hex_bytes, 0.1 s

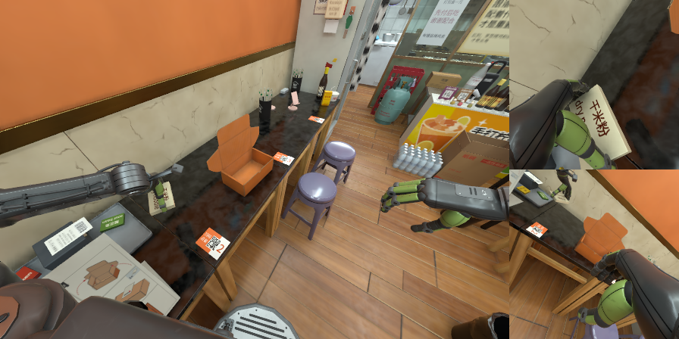R 335 346 201, -21 96 16, -77 -27 59, 56, tips 15 12 125, 21 82 125, 4 82 125, -12 83 121, -28 85 109. L -327 490 367, -1 100 -1, 47 0 -88, 96, tips 14 18 120, 21 -114 120, 4 -113 122, -12 -113 119, -28 -104 102. Base. Camera 647, 0 70 72, 100 0 0

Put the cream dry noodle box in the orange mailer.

8008008008008008006B480080080080080080080080080080080080080080080094C83582F80980799A019800800800800800800800800800800800800800800800800800800
